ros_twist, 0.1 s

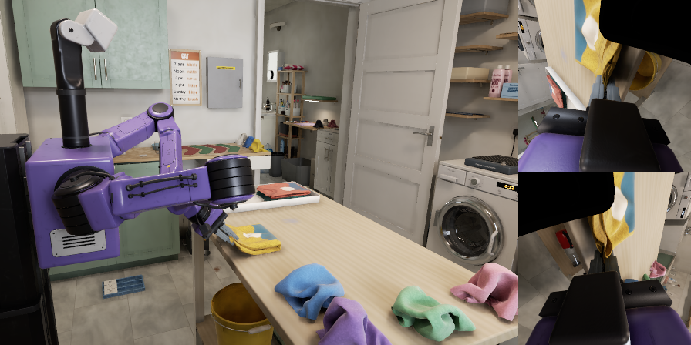R 447 -56 898, 72 0 -69, 69 0 72, 8. L 447 73 899, 72 0 -70, -70 0 -72, 8. Base. Camera 109 -996 1357, 40 88 -24, 91 -40 2

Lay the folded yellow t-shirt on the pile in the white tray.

right_twist: {linear: {x: 0.077, y: 0.002, z: 0.122}, angular: {x: 0.00, y: 0.00, z: 0.00}}
right_gripper: {position: 0.005}
left_twist: {linear: {x: 0.086, y: -0.003, z: 0.122}, angular: {x: 0.00, y: 0.00, z: 0.00}}
left_gripper: {position: 0.005}
cmd_vel: {linear: {x: 0.000, y: 0.000}, angular: {z: 0.00}}
